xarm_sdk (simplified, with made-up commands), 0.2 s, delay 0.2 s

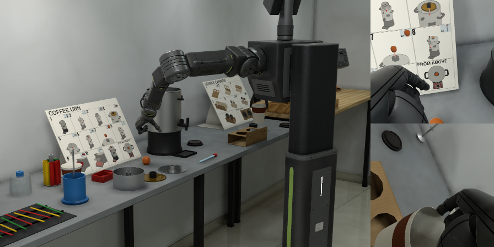R 507 -315 180, 16 -18 -97, 78 62 1, 48, tips 13 -2 105, 13 81 106, 6 37 53, -9 36 47, -18 35 43. L 442 401 151, 15 -54 -83, -85 -50 18, 61, tips 13 11 103, 13 -89 104, 5 -37 62, -8 -34 55, -18 -33 50. Base. Camera -1425 1598 641, 79 -58 -20, -60 -80 0
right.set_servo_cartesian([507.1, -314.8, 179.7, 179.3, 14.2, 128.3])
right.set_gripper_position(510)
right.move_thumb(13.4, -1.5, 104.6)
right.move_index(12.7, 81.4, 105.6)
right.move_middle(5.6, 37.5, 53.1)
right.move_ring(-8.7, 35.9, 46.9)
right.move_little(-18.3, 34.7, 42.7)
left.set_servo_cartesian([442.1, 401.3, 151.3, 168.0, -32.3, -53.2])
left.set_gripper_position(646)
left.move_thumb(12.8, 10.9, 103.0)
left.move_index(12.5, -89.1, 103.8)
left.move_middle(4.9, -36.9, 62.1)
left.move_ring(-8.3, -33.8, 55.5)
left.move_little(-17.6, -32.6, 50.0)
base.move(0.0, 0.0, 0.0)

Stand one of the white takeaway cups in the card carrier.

right.set_servo_cartesian([518.2, -290.4, 126.0, 178.4, 13.9, 128.1])
right.set_gripper_position(351)
right.move_thumb(12.7, 9.5, 105.7)
right.move_index(12.7, 73.3, 106.8)
right.move_ring(-9.1, 35.4, 46.6)
right.move_little(-17.9, 34.7, 42.6)
left.set_servo_cartesian([441.5, 401.6, 151.5, 168.0, -32.4, -53.2])
left.move_index(12.6, -88.7, 104.3)
left.move_middle(4.9, -36.9, 61.7)
left.move_little(-17.3, -32.7, 50.1)
base.move(0.1, -0.1, 0.0)
